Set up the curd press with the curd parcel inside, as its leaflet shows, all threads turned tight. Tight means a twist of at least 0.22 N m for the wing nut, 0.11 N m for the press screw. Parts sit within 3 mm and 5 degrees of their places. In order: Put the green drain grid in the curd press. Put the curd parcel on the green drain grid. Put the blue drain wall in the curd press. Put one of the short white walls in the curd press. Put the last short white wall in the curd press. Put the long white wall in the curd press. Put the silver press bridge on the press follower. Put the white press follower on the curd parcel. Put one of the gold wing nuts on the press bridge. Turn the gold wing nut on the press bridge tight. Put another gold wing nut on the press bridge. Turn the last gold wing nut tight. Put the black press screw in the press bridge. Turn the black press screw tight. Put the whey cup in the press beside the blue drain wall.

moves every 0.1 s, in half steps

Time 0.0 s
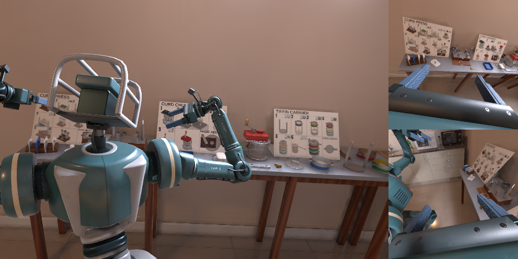C520 R479591527409542506501488599110e556629488 L355574496521546586598496479110e306609426

hold
R500496500 L500496500
R500486500e500486500 L500486500e500486500
R500472500e500472500 L500474500e498472499
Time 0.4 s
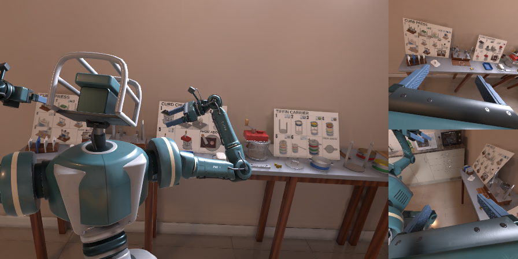C520 R479589527409542506500488599110e556627488 L356572496521546586598496479110e306608427

R500462500e500462500 L500462500e500462500
R500452500e500454503 L500452500e501454506
R500452500e500454503 L500452500e501454506
R500456500e500458503 L500456500e500458503
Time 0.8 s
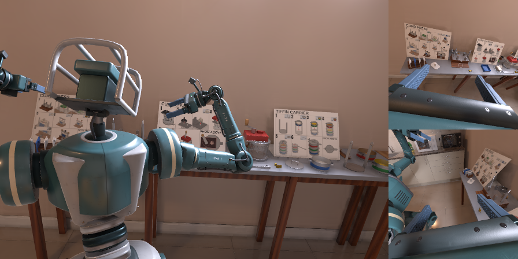C520 R479579527409542506501488599110e556618488 L355562496521546586598496479110e306599427

R500462500e500462500 L500460500e500462500
R500462500e500462500 L500462500e500462500
R500466500e500464497 L500466500e500464497
R500462500e500462500 L500462500e500462497
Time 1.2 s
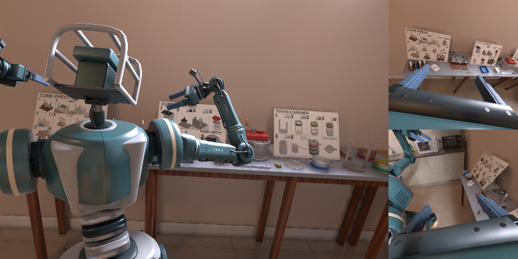C520 R479570527409542506501488599110e556609488 L355553496521546586598496479110e306590427

R500464500e500464500 L500464500e500464500
R500462500e500462500 L500462500e500462500
R500462500e500462500 L500462500e500462500
R500464500e500464500 L500462500e500464500
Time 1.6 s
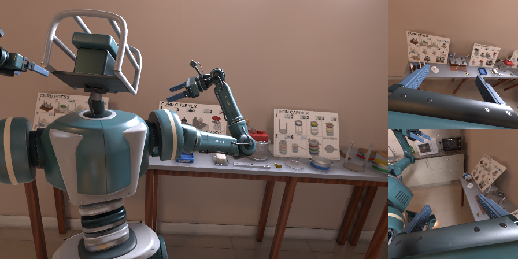C520 R479562527409542506501488599110e556601488 L355545496521546586598496479110e306581427

R500464500e500464500 L500464500e500464500
R500470500e500470497 L500472500e498470496
R500482500e499478494 L500482500e499478492
R500494500
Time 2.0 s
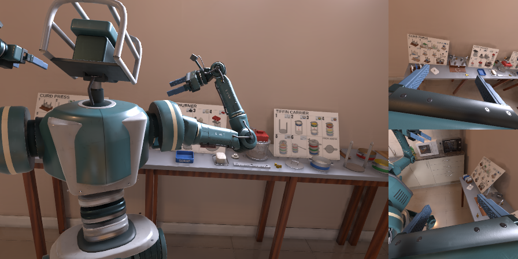C520 R479556527409542506500488599110e556594488 L356539496521546586598496479110e306575427

hold
hold
hold
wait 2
B500499500
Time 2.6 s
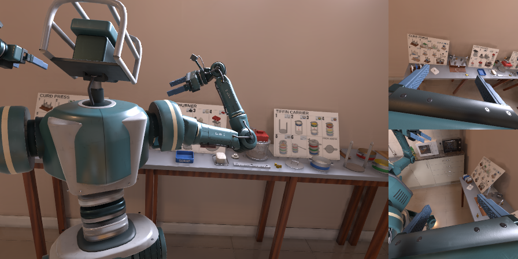C520 R479556527409542506501488599110e556594488 L355539496521546586598496479110e306574426

B500497499
B501495498
B501493498
B501491498
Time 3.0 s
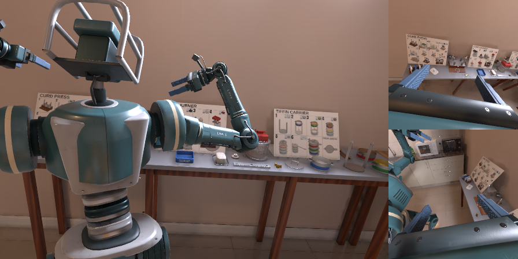C520 R481556528409542506501488599110e558594488 L357539498521546586598496478110e308574428

B501490497
B502488496
B502486495
B502484495
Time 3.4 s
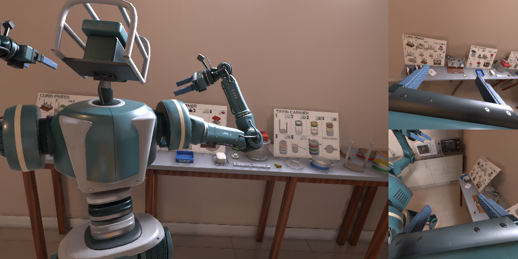C520 R487556531409542507502488599110e563594490 L363539501522546586597496477110e312574433

B502483495
B503481495
B503480494
B503478493
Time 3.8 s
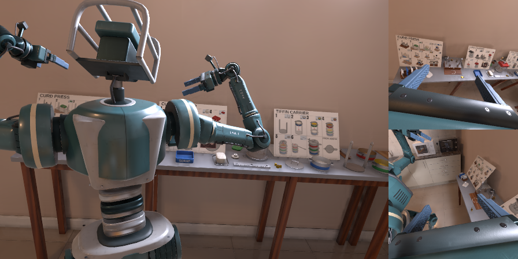C520 R496556534410542509504488599110e571594492 L371539507524546585597496475110e319574439

B503476492
B503475492
B503474492
B504472492
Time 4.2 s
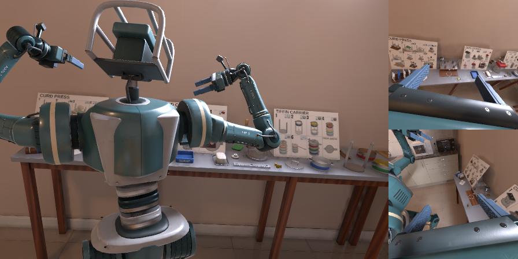C520 R508556539410542511506488599110e582594495 L383539515526546585596496473110e329574448

B504470491
B504469491
B504469490
B504468490
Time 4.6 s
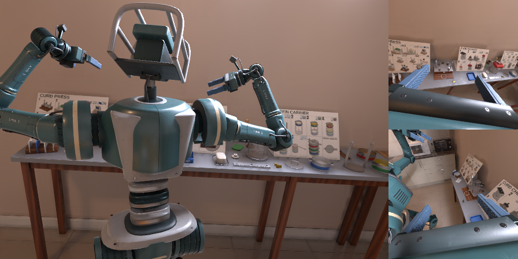C520 R523556544410542513509488599110e596594498 L397539524528546584595496470110e342574459

B504467490
B504466490
B505465489
B505463489
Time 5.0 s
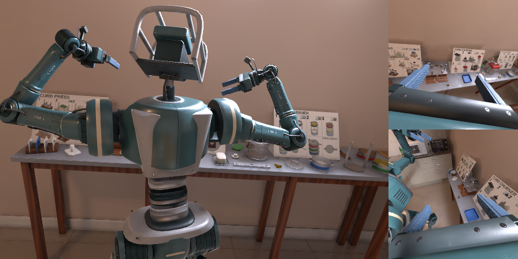C520 R540556549411542516512488598110e612594501 L414539533531546583594496467110e356574470

B505463489
B505462488
B505462488
B505461488
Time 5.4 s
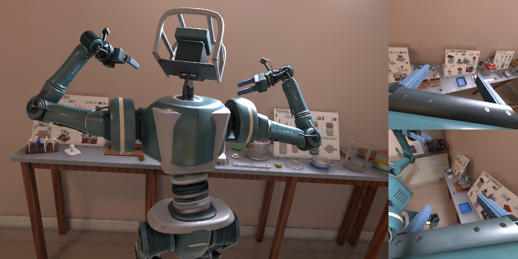C520 R559556555411542520516488598110e629594504 L432539543534546582593496464110e372574482

B504461488
B505460488
B505460488
B505460488
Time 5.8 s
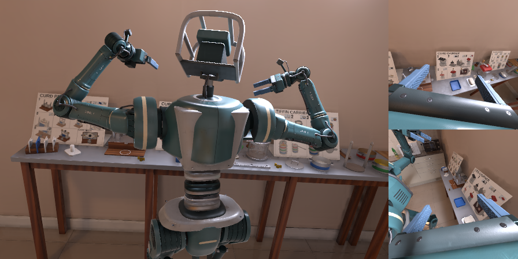C520 R579556560412542523520488597110e647594506 L452539553537546581592496460110e389574494

B505460488
B505460488
B505461488
B505461488
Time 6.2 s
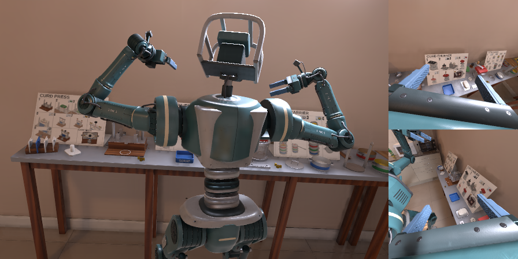C520 R599556564413542526523488596110e665594507 L472539561540546579590496457110e407574505

B505461488
B505461488
B505462488
B505462488
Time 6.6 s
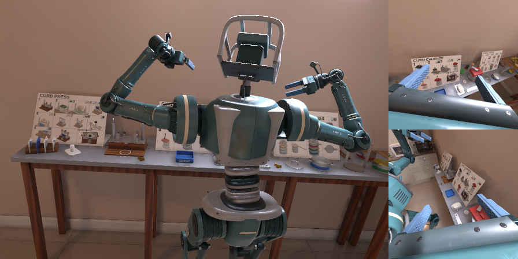C520 R619556567414542529527488596110e683594508 L492539569543546578588496454110e425574515

B505463489
B504463489
B504464489
B504465489
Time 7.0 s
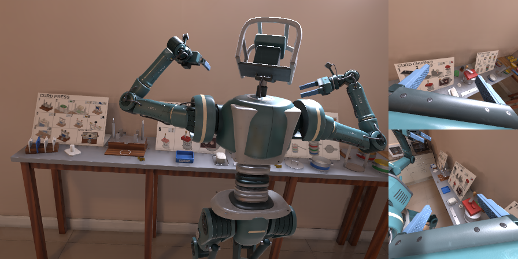C520 R638556569415542532530488595110e700594508 L511539576546546576587496450110e443574525

B505467490
B505467490
B504468490
B503469490
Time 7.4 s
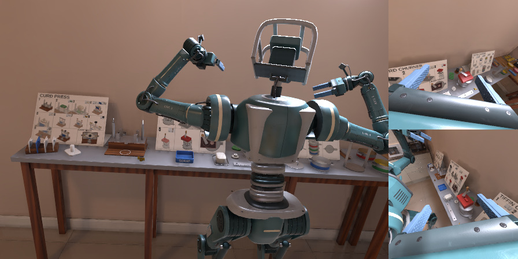C520 R655556571416542535533488594110e715594508 L528539582548546574585496448110e458574532

B504471491
B504472492
B503473492
B503474492
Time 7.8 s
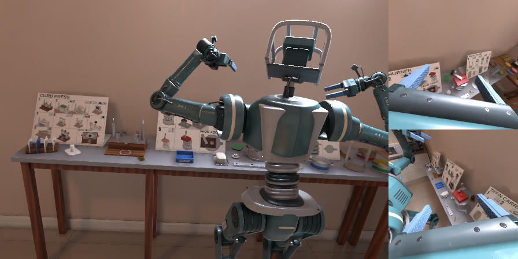C520 R670556572417542537536488593110e728594507 L543539586550546573584496446110e472574538

B503476493
B503477493
B503479493
B503481494
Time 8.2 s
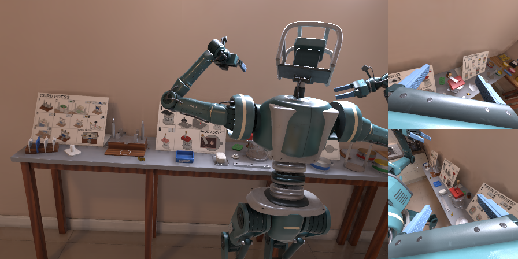C520 R682556572418542539538488592110e738594506 L556539589552546572582496444110e484574543

B502483495
B502484495
B502486496
B502487496
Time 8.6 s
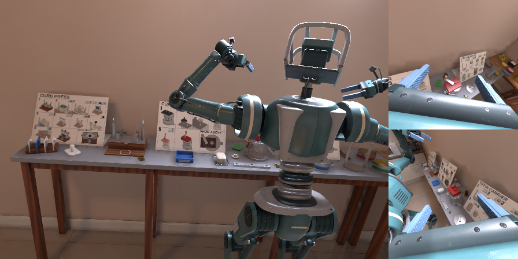C520 R690556572419542540539488591110e746594506 L564539591553546571582496442110e491574546

B502489497
B501491497
B501493498
B501495498
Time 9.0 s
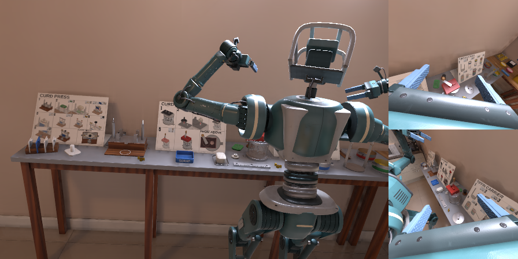C520 R695556572419542541540488591110e750594505 L569539592553546571581496442110e496574548

B500497499
hold
hold
hold
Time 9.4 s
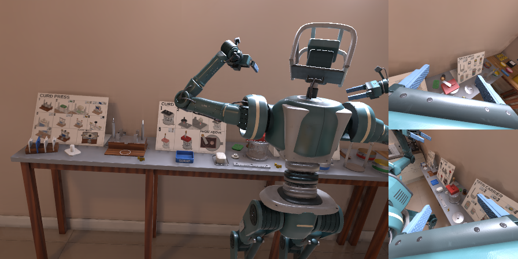C520 R696556572419542541540488591110e751594505 L570539592553546571581496442110e497574549

hold
hold
L503514510498506503500
L505528521497512508500
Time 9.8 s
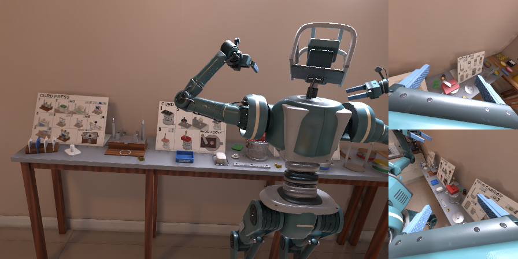C520 R696556572419542541540488591110e751594505 L570540593554547569580496440110e497575549

L510544531494520513500
L513556541491526516500
L512562545490528517500
L514566546492530519500
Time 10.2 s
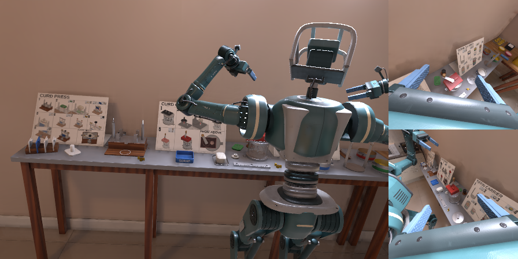C520 R696556572419542541540488591110e751594505 L573552602560558555568500426110e500581552

L512566545492530519500
L511566547491530520500
L512564545491528520500
L512564545492528519500
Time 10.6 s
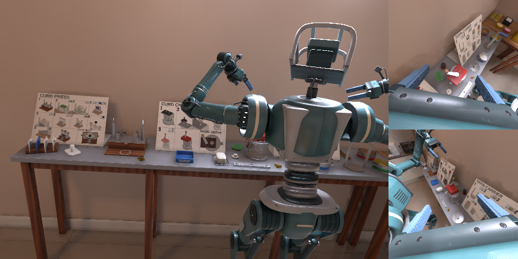C520 R696556572419542541540488591110e751594505 L575567612562570536548503412110e506584558

L510566544492528519500
L509568543492530519500
L508568540493530520500
L511570537495530521500
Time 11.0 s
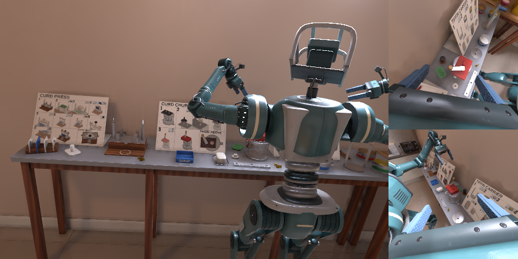C520 R696556572419542541540488591110e751594505 L577582622557580517526502404110e514586565

L510572534497530522500
L509572533499528522500
L509574529501528520500
L510576524501530520500
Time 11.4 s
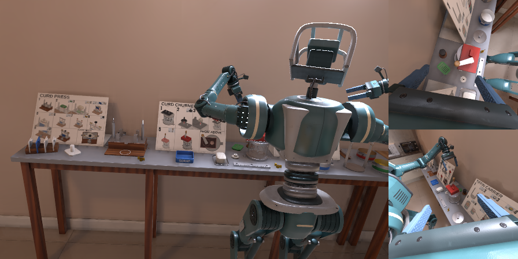C520 R696556572419542541540488591110e751594505 L579598629546589503503502400110e522586571

L509576521502530521500
L509578521504530522500
L509578519505530521500
L508580516506530519500
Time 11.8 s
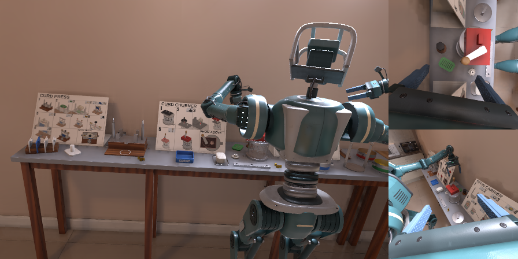C520 R696556572419542541540488591110e751594505 L581615634531595495479502402110e530588575

L508588516508530520500
L509594519507528522500
L508600516505526518500
L508604513504522515500
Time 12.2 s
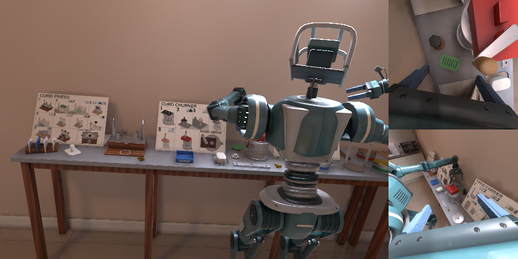C520 R696556572419542541540488591110e751594505 L583636637516599494458501409110e538593577

L504602508503514510500
L502594504502506504500
L502578501502502501500
L503558500e513530492
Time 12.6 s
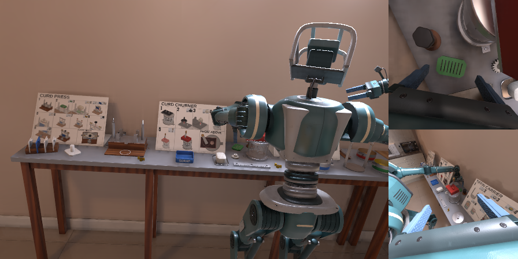C520 R696556572419542541540488591110e751594505 L584657639510599494451500413110e543600576

L501530498
hold
hold
hold
hold
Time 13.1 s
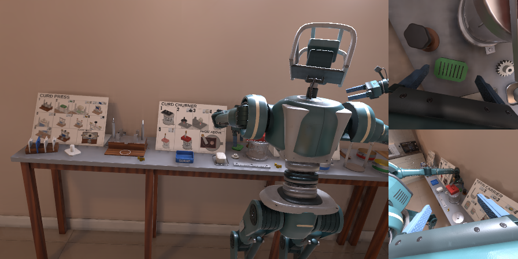C520 R696556572419542541540488591110e751594505 L584661638510599494452500412110e544602575

L501516506
L501532508500498500500
L502536504
L502530501
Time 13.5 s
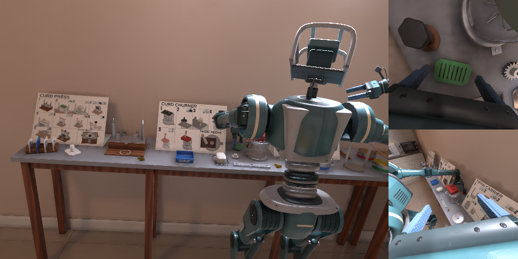C520 R696556572419542541540488591110e751594505 L584666639511599494452500412110e546604575

L502518501
hold
hold
L500500500500500500468
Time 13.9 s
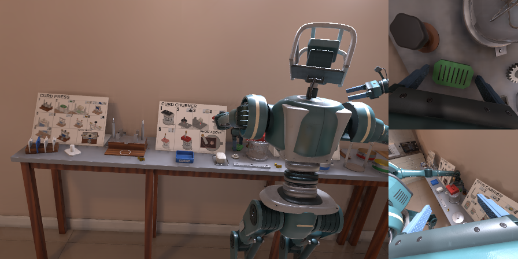C520 R696556572419542541540488591110e751594505 L584669640511599494452500412110e548604575

hold
hold
L500498500
hold
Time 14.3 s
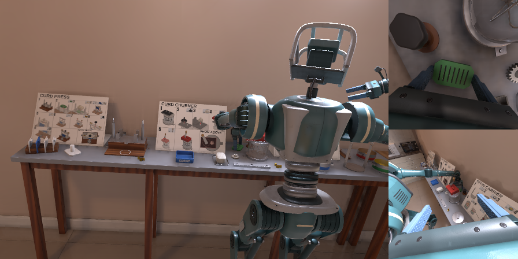C520 R696556572419542541540488591110e751594505 L584669640510599494452500412088e548604575

hold
hold
hold
L497482500
L496462502
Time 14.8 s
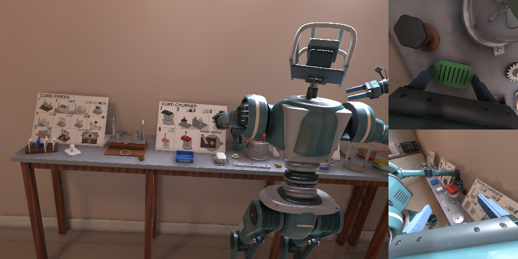C520 R696556572419542541540488591110e751594505 L584666640510599494452500412087e547604575

L493448503503502500500
L493442503504502501500
L491428506505500503500
L491414506505498503500
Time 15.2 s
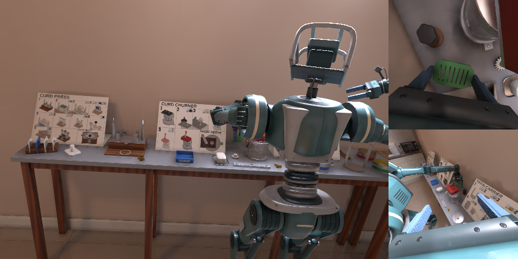C520 R696556572419542541540488591110e751594505 L582651641509600498452503412087e542599576

L488408499500498503500
L483414490497496505500
L475428473495488507500
L468450458495478507500
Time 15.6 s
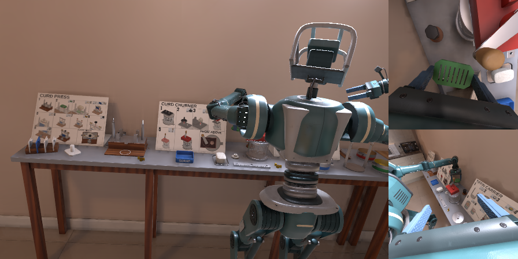C520 R696556572419542541540488591110e751594505 L578634636505600497458499409087e536591577

L470474456498472506500
L476494461500472507500
L484502464503472510500
L488502465506472512500e469498485
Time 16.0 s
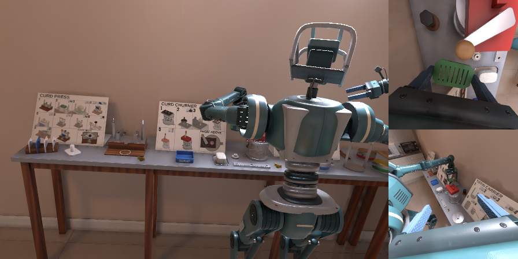C520 R696556572419542541540488591110e751594505 L573632628499600499479499402087e527592573

L489502460507472510500e465496483
L490498456508472506500e464492482
L491498450504472501500e459488478
L494500447502472494500
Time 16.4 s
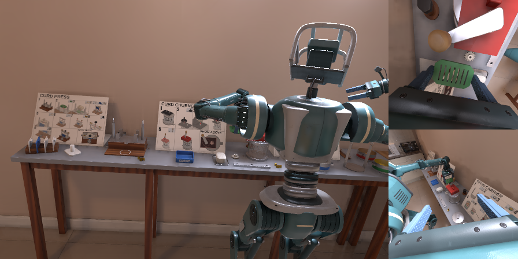C520 R696556572419542541540488591110e751594505 L571632617495600504501504400087e519590568

L493502448499470487500
L490504451499472484500
L489504453497472483500
L491502454497470483500
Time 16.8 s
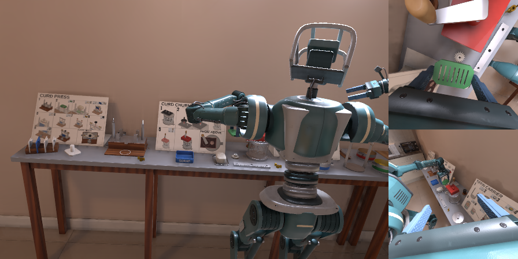C520 R696556572419542541540488591110e751594505 L569632606506600503523502403087e510592560

L490502456499470487500
L488504455500470490500
L490502459499474494500
L493500468498480499500
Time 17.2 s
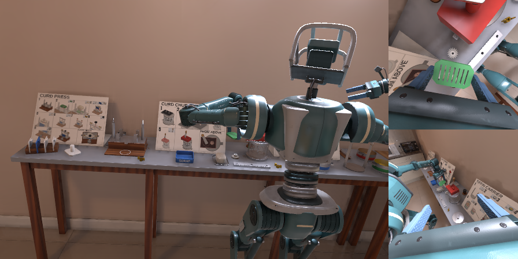C520 R696556572419542541540488591110e751594505 L567633597511599505544500410087e502594552

L495500482500490500500
hold
L500500500500500500500
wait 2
B500501500
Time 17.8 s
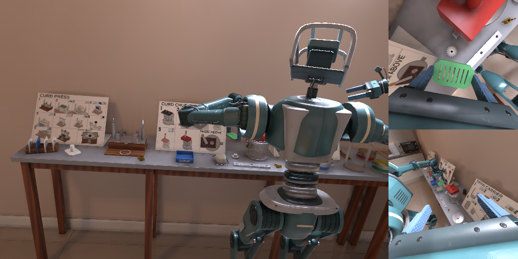C520 R696556572419542541540488591110e751594505 L567633595511599506546500411087e501594550

B500502500
B500504500
B500506500
B499508500
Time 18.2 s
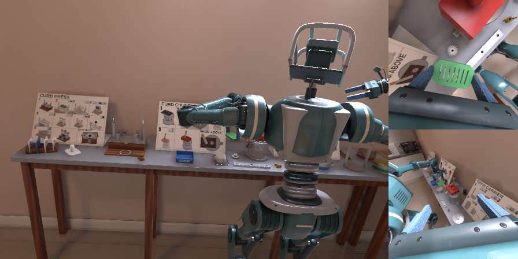C520 R694556572419542541540488591110e749594505 L565633595511599506546500411087e499593550

B499509500
B500511500
B500512500
B499514500
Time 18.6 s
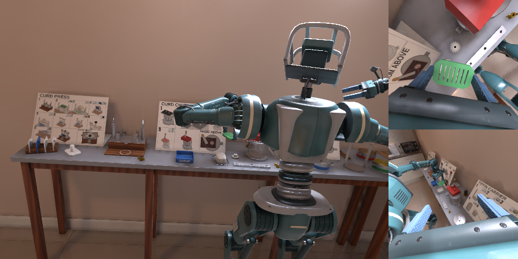C520 R690556572419542541540488591110e744594505 L561633595511599506546500411087e495593550

B499516500
B499517500
B499518499
B499520499
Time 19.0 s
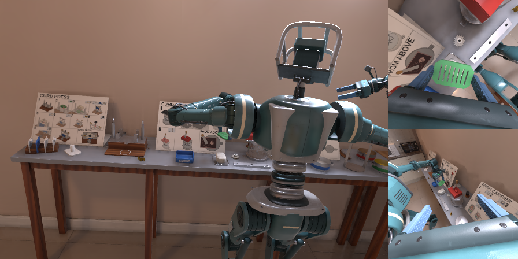C520 R682556571419542541540488591110e737594504 L553633594511599506546500411087e487593549

B499521500
B499523500
B499524500
B499525500
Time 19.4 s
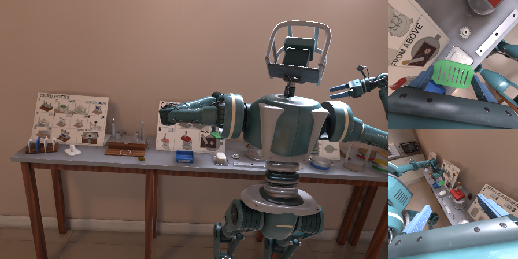C520 R672556570419542541540488591110e727594503 L543633594511599506546500411087e477593549

B499526500
B499528500
B499529500
B498530499
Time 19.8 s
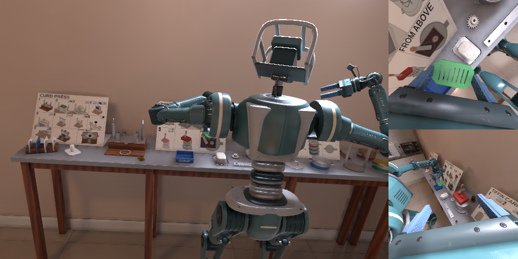C520 R660556569419542541540488591110e715594502 L531633593511599506546500411087e465593548

B498531499
B499532500
B499533500
B498534500
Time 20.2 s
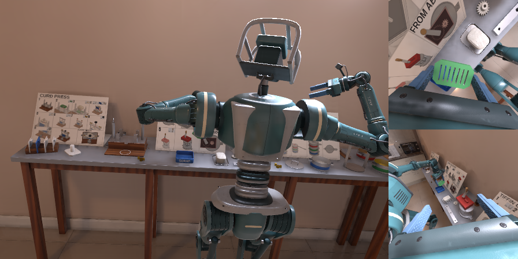C520 R646556568419542542540488591110e700594501 L517633592511599506546500411087e451593547

L500500500 B498535499
B498536499
B498536500
B498537500
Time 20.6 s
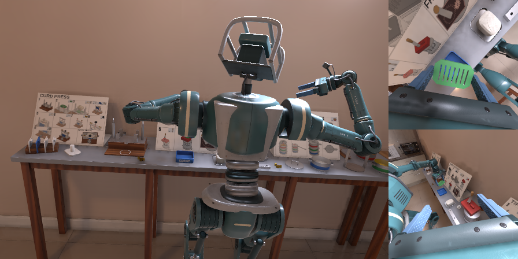C520 R630556567419542542540488591110e684594500 L501633591511599506546500411087e435594546

B499538500
B499538500
B498538500
B498538499
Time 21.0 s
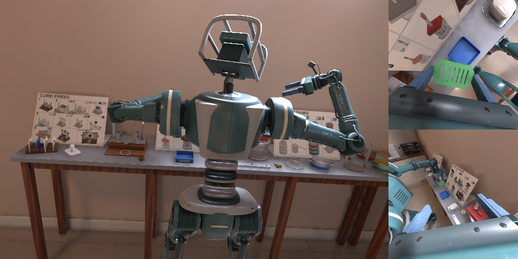C520 R612556566419542542540488591110e667594499 L483633590511599506546500411087e417594545

B498539499
B498540500
B498540500
B498540499
